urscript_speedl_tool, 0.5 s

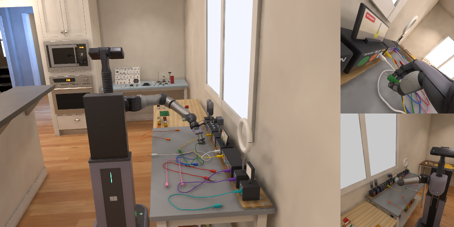R 185 712 1647, 23 92 -33, 8 -36 -93, 11, tips 13 28 104, 18 51 105, 3 50 105, -11 46 102. Base. Camera 1582, -1 29 96, 100 4 0

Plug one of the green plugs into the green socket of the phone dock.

speedl(in_tool([-0.004, 0.000, -0.002, -0.03, -0.02, 0.03]), a=5)
rq_move(255)
set_thumb([0.000, 0.000, 0.000])
set_index([0.000, 0.000, 0.000])
set_middle([0.000, 0.000, 0.000])
set_ring([0.000, 0.000, 0.000])
set_base([0.000, 0.000, 0.000])
